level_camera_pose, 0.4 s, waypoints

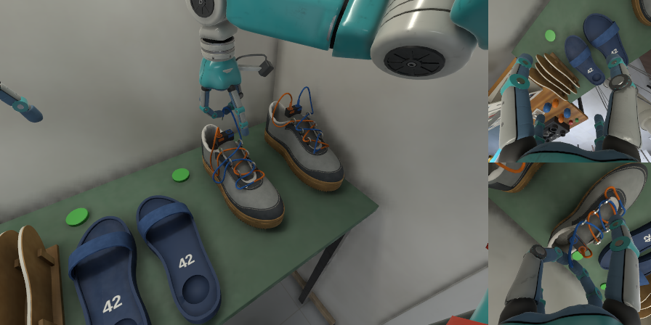R -46 283 438, 0 100 0, -77 0 -63, 1, tips 0 -7 111, 76 0 122, 0 8 111, -83 0 119. L -308 151 193, 0 100 0, 81 0 59, 126, tips 0 73 123, 73 0 123, 0 -73 123, -73 0 123. Base. Head -36 44. Camera 463, 0 70 71, 100 0 0
R488571359500600500423500437001t500500500i500500500m500500500r500500500 L423538298500600500581500559126t500500500i500500500m500500500r500500500 B500500500 E500500

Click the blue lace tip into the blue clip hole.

R488560364499598520448516416000t500513489m500480482r498500499
